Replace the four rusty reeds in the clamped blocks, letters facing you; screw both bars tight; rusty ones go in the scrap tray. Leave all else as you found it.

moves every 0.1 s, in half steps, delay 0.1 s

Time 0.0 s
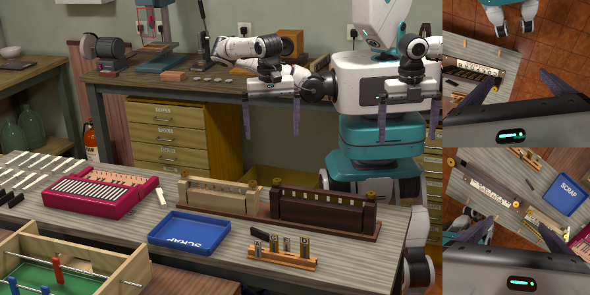C524 R524658621500600500400500500128e494609687 L618662608500600500600500500128e691607621

hold
B500500503
B499500510
B498500519
B498500529
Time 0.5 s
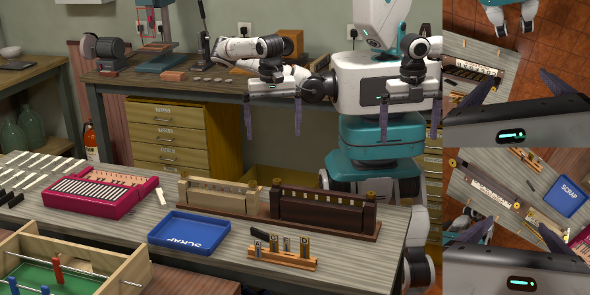C524 R527658618500600500400500497128e494609684 L621662608500600500600500503128e694607623

R502500500 L502500500 B498500539
R501500498 B497500547
B496500554
B495500561
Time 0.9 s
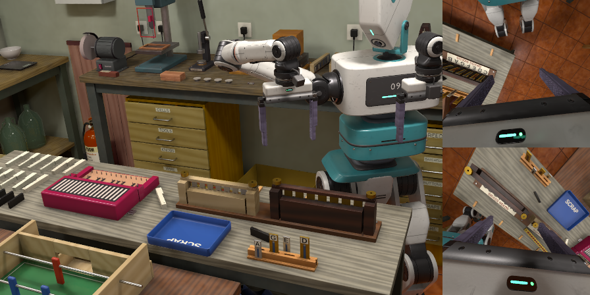C524 R539658607500600500401500483128e498609667 L634663610500600500598500517128e704607635

R502500500 B495499567
B495499572
B495500575
L502500501 B494500577
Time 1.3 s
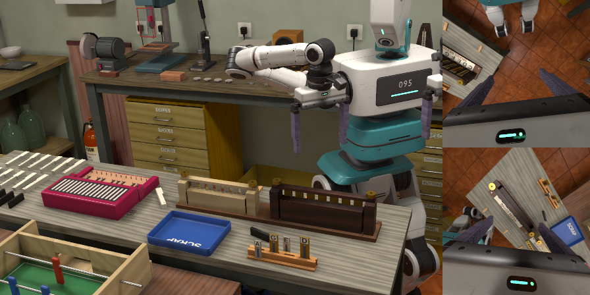C524 R562658593500600500407500462128e508609643 L653663617500600500592500538128e716607657

B494500579
B494499579
B495499577
B495500574
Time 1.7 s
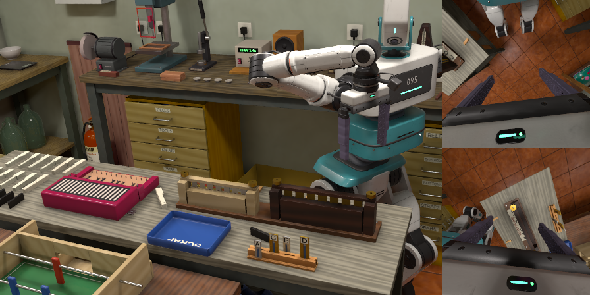C524 R589658584500600500419500441128e526609619 L673662629500600500580500560128e724607683

B495500571
B495500566
B496500560
L498500499 B496500553
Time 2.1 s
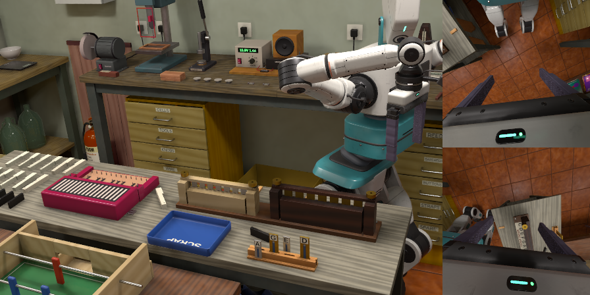C524 R614658582500600500433500426128e544609603 L686662643499600500566500575128e725607707

B497499545
R498500500 B497499537
B498500528
B499500518
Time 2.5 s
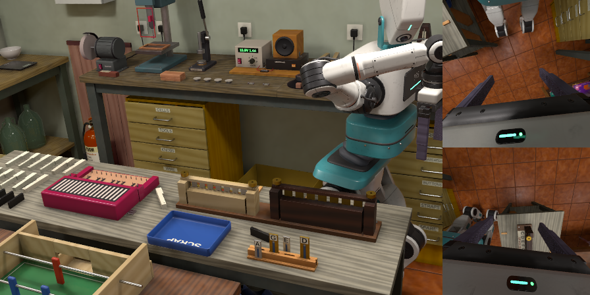C524 R628658583500600500442500418128e556609595 L692662652500600500557500582128e723607720

R498500500 L500500500 B500500508
B497500502
R498500499 B491500500
L498498500 B482500500
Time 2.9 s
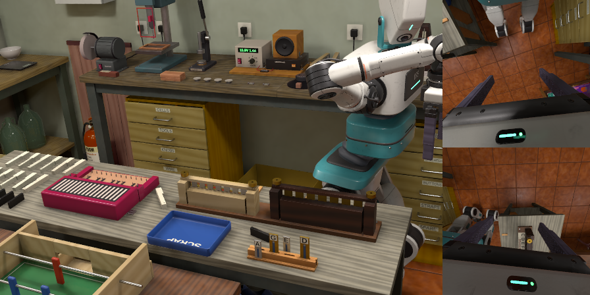C524 R628659583500600500444500417128e556609595 L692663654499600500556500583128e722607722

B474500500
B466500500
B459500500
B453500500
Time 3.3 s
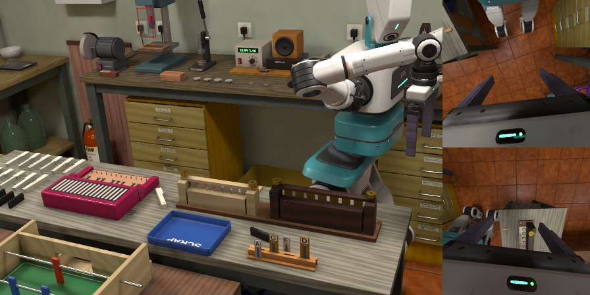C524 R616658592500600500444500417128e544609604 L680662662499600500556500583128e710607730

B448500500
B443500500
B438500500
B434500500
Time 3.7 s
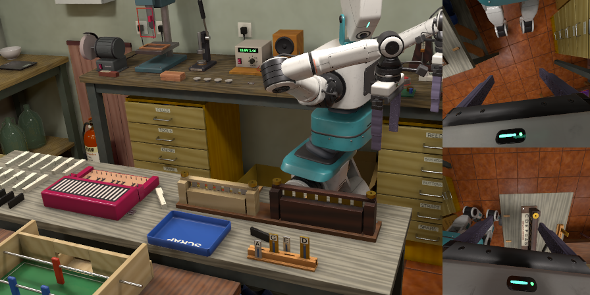C524 R595658606500600500444500417128e523609618 L659662676499600500556500583128e689607744

B432500499
B432500499
B432500500
B432500500
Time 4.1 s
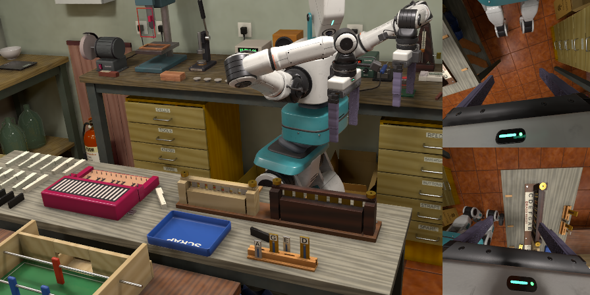C524 R570658623500600500443500418128e498609635 L634662693500600500556500583128e664607761

B433500500
B436500500
B440500500
B444500500
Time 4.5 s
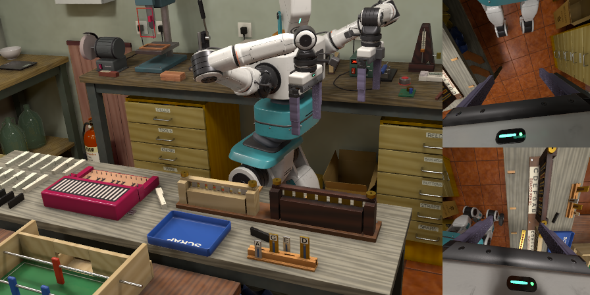C524 R546658639500600500443500418128e474609651 L610662710500600500556500583128e640607778

B450500500
B456500500
B462500500
B470500500
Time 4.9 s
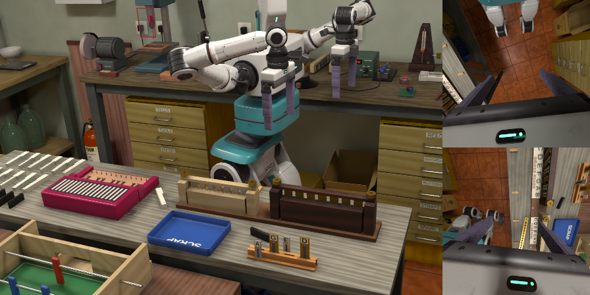C524 R529658651500600500443500418128e458610663 L593662721500600500556500583128e623607789

B478500500
B485500500
hold
hold
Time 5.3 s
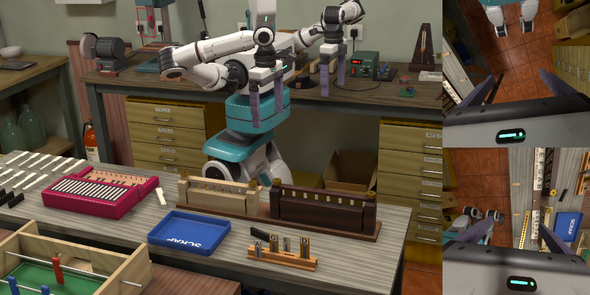C524 R523658655500600500443500418128e452610667 L587662725500600500556500583128e617607793

hold
hold
hold
hold
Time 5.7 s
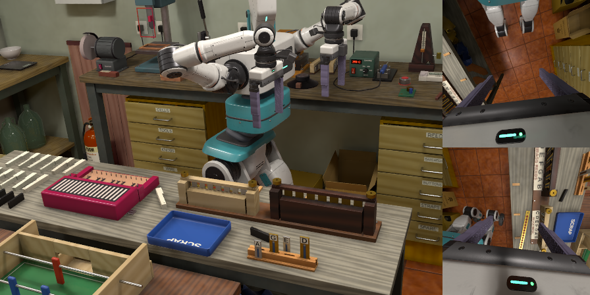C524 R524658655500600500443500418128e452609667 L588662725500600500556500583128e618607793

hold
hold
B501500497
B503500491
B505500484
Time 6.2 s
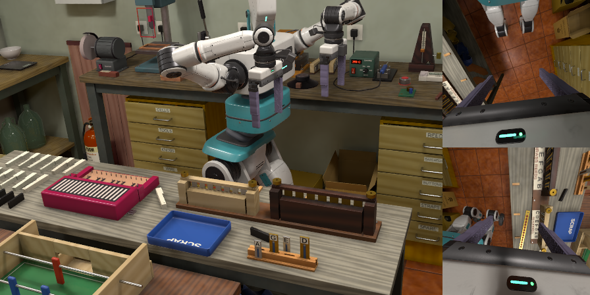C524 R523658654500600500442500418128e451609667 L587662724500600500557500582128e618607791

B507500476
B510500469
R498500500 B512499462
L500500498 B514499456
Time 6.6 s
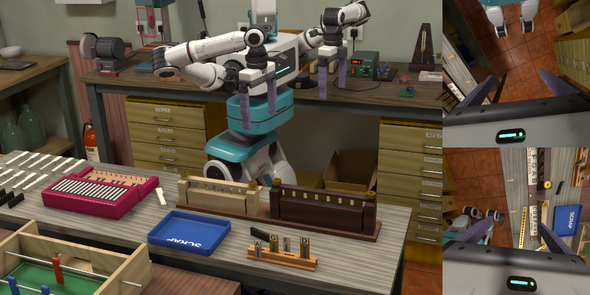C524 R514658652500600500435500424128e444610671 L585662715500600500564500577128e622607779

B515499449
B517499444
B519499439
R500500498 B520499434
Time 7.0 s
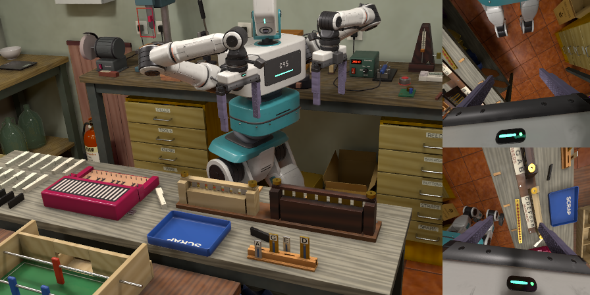C524 R498658649500600500423500436128e432610680 L578662699500600500576500565128e626607756

B521499430
R498500500 B522499426
B523498423
B524498421
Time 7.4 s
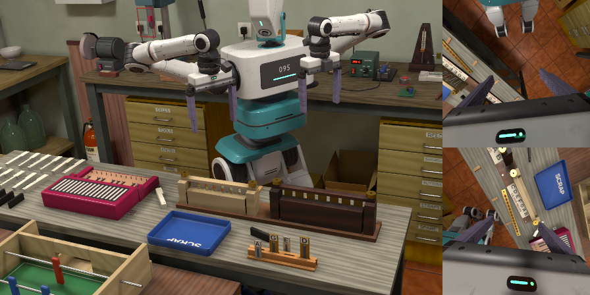C524 R476658649500600500411500455128e418610694 L566662680500600500589500546128e625607725

L498500499 B525498420
B525498418
B525498418
R498500500 B525498419
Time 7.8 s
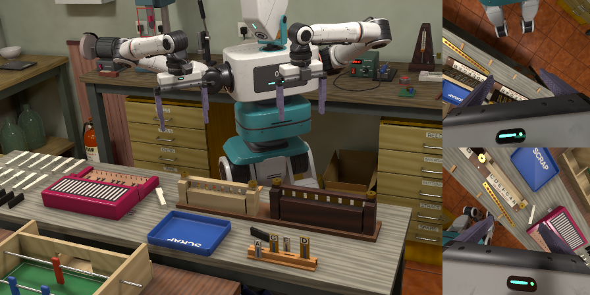C524 R452658655500600500402500479128e408610713 L546662662500600501598500522128e615607691

B524498420
B524499421
B523499423
B522498427
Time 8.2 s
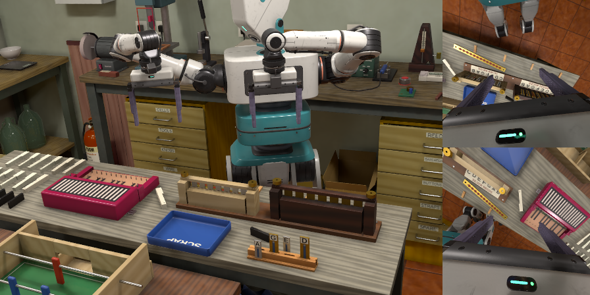C524 R431658667500600500400500503128e403610734 L525662651500600501600500497128e598607662

B521498431
B520499435
B519499439
R502500500 L502500500 B517499445
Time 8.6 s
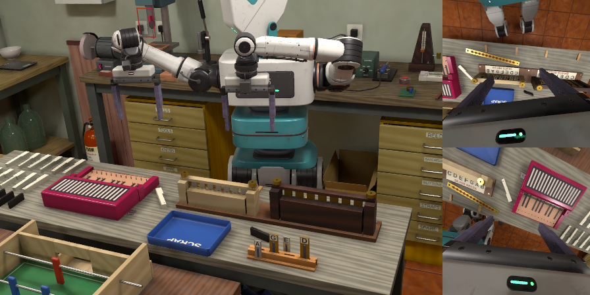C524 R416658680500600500403500524128e402610752 L504662645500600501597500477128e578607641

B515499451
B513500457
B511500463
L502500500 B509500470
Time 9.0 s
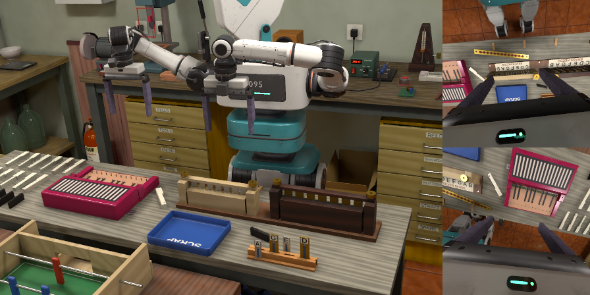C524 R408658691500600500407500537128e404610764 L491662644500600500593500464128e564607630

R500500500 B507500477
B505500485
R501500498 L502500500 B502500492
hold
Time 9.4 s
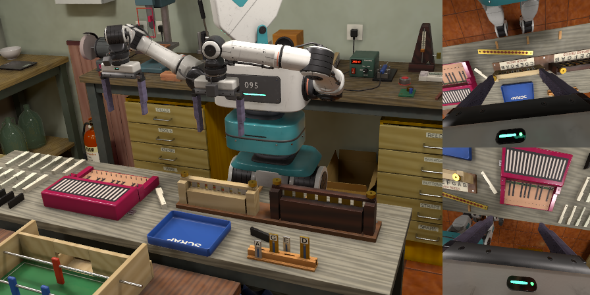C524 R406658695500600500409500541128e405610768 L486662644500600500591500459128e558607626

hold
hold
hold
R496516501500510500460 L513502493500500500460
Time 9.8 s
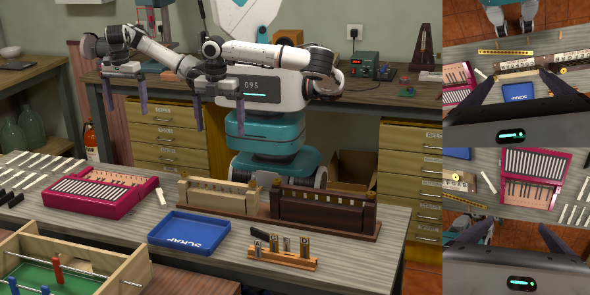C524 R406658695500600500409500541128e405610768 L486662644500600500591500459128e558607626

R491536504500524500460 L530506482500500500460
R482564509500544500460 L554512468500500500460
R476588510500560500460 L573516456
R472598513500566500460 L585516451500500500460
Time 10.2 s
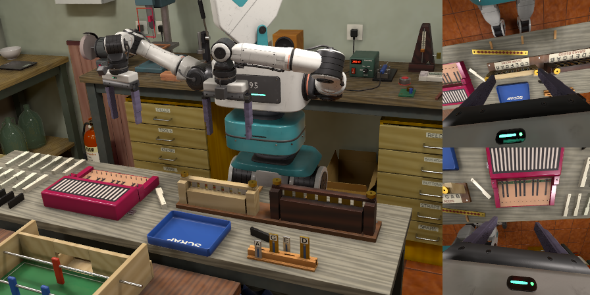C524 R402672697500600500427500568086e402618770 L497665637500600500591500459098e570610622

R472600513500568500460e486568518 L587516451500500498460e590518487
R472600513500568500476e499538519 L587518451500500498461e589520494
R474598513500570502500 L586518449e588526498
R489592507500576502500 L588518449e587530502
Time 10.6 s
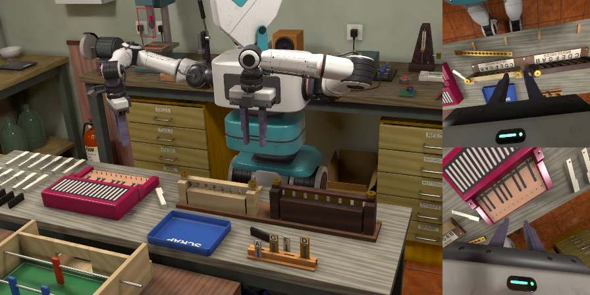C524 R396694699500600500471500596041e401627774 L516669626499600500591501459040e590615620

R510578498500580500500 L588516449500498498500e583530508
R537544484500574500500 L579516455e573528512
R561512474502564500500 L572516459e564524515
R565496473502556500500 L565512463
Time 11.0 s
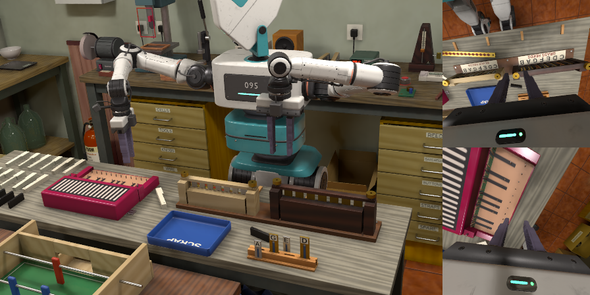C524 R403705696500600500525500597041e398634771 L534672616499600500592501460040e608622623

R556494475500546500500e478666448 L554510468
R548492477500540500500 L544510472
R549488475500536502500 L545508474
R563488471500544500500e494548427 L558512467
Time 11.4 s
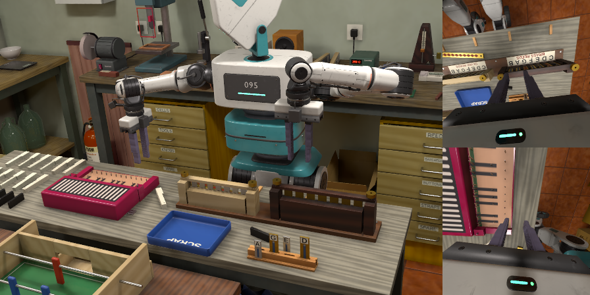C524 R415703691500600500555500584041e395662758 L546674610500600500592500460040e617626626

R582484465500558500500e491522409 L572514457
R593482460502568500500e491500393 L584518450
R596482455500570500500e496488387 L588518449
R596480455500570498500e504484387 L588516449
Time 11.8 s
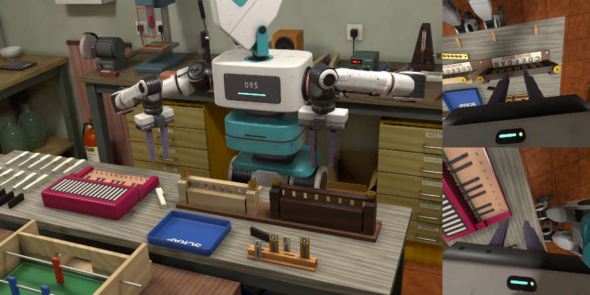C524 R435699682499600500587501549041e393664735 L563678599500600501592501460040e628632632

R596480457500570498500e512474387 L586516449
R596482457500570498500e518458392 L585518451
R596482457500570498500e524444399 L585518451500498498500
R596482457500572498500e531430405 L570514459
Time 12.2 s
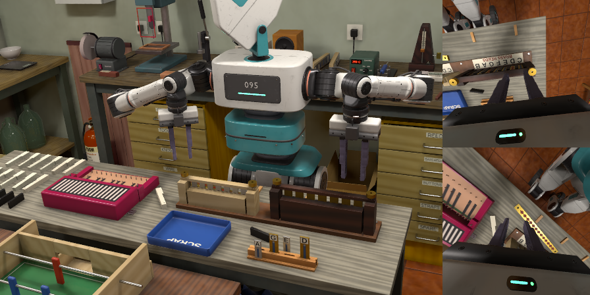C524 R456695673499600501600501498041e398655710 L582682588500600501592501460040e635636638

R598482456500572498500e541422411 L546508472e508502508
R596482457498570499500e549416419 L525504485
R596482457498570499500e557426425
R595480453499572496500e570450426
